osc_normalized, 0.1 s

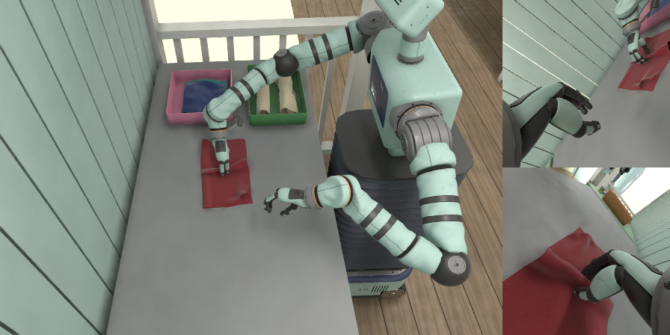R 573 30 13, 0 1 -100, -5 100 1, 18, tips 12 24 105, 18 54 105, 3 54 105. L 417 311 166, 38 0 -93, -89 26 -36, 24, tips 13 -21 104, 17 -58 105, 4 -57 105. Base. Camera 482 920 1067, 0 -65 -76, -100 2 -2

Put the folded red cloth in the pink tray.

[0.003, 0.000, 0.000, 0.000, 0.000, 0.000, 1.00, 0.013, 0.097, -0.048, -0.003, -0.067, -0.030, 0.003, -0.040, -0.016, 0.000, 0.000, 0.000, 0.000, 0.000, 0.000, 0.40, 0.000, 0.000, 0.000, 0.000, 0.000, 0.000, 0.000, 0.000, 0.000, 0.000, 0.000, 0.000]
